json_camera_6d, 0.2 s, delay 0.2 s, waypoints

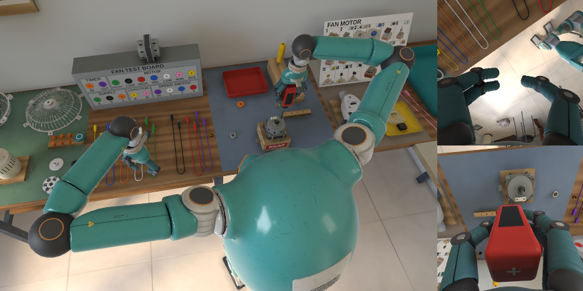R 262 -186 1085, 0 51 86, -99 12 -8, 35, tips 0 -25 145, 12 27 146, -12 27 146. L -251 80 968, 2 53 85, 90 36 -25, 32, tips 0 25 130, 12 -24 131, -12 -24 131. Base. Camera 1068, -1 -52 -85
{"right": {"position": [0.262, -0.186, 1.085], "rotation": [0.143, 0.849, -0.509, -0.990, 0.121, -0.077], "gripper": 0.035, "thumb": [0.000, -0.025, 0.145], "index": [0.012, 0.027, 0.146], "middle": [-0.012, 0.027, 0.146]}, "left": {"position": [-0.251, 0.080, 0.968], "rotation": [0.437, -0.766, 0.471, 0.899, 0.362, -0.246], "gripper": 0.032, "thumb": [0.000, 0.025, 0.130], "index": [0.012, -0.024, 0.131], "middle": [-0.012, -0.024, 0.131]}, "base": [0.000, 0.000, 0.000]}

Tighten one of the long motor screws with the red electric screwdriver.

{"right": {"position": [0.262, -0.186, 1.085], "rotation": [0.143, 0.846, -0.514, -0.990, 0.121, -0.076], "gripper": 0.021, "thumb": [0.000, 0.010, 0.128], "index": [0.012, -0.003, 0.136], "middle": [-0.012, -0.003, 0.134]}, "left": {"position": [-0.251, 0.080, 0.968], "rotation": [0.437, -0.766, 0.471, 0.899, 0.362, -0.246], "gripper": 0.031, "thumb": [0.000, 0.025, 0.129], "index": [0.012, -0.024, 0.131], "middle": [-0.012, -0.024, 0.131]}, "base": [0.000, 0.000, 0.000]}
